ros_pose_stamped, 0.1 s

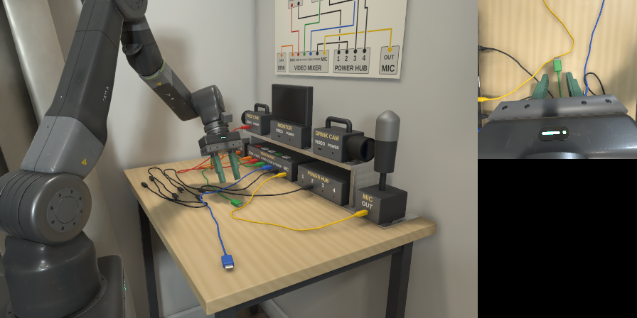R 467 239 72, 10 -44 -89, -98 -22 0, 35. Base. Camera 207 -629 375, 30 91 -27, 95 -32 -3
pose: {position: {x: 0.4666, y: 0.2391, z: 0.0716}, orientation: {x: 0.759, y: -0.609, z: 0.182, w: 0.145}}
gripper: {position: 0.0354}
base: {forward: 0.0000, left: 0.0000, turn_left: 0.000}

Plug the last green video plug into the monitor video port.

pose: {position: {x: 0.4668, y: 0.2370, z: 0.0672}, orientation: {x: 0.759, y: -0.608, z: 0.182, w: 0.145}}
base: {forward: 0.0001, left: 0.0001, turn_left: 0.000}
